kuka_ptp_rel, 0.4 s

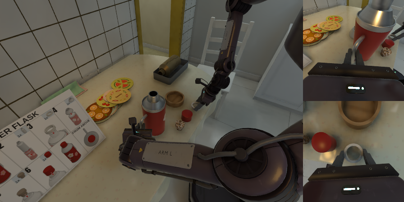R joints 45 55 -121 101 5 -46 -68, 308 -256 32, 38 -6 -92, -15 -99 0, 57. L joints 49 17 -83 36 -31 41 -156, 570 16 127, 13 -87 -47, -99 -14 0, 11. Torso joints 909. Base. Camera 415 413 689, 17 -70 -70, -98 -20 -4

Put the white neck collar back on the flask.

R: PTP_REL {A1 6.67, A2 6.04, A3 7.38, A4 12.52, A5 -16.79, A6 -3.45, A7 2.60}
R: GRIP(47.7)
L: PTP_REL {A1 0.04, A2 -0.09, A3 -0.05, A4 -0.16, A5 0.00, A6 0.08, A7 0.02}
L: GRIP(0.0)
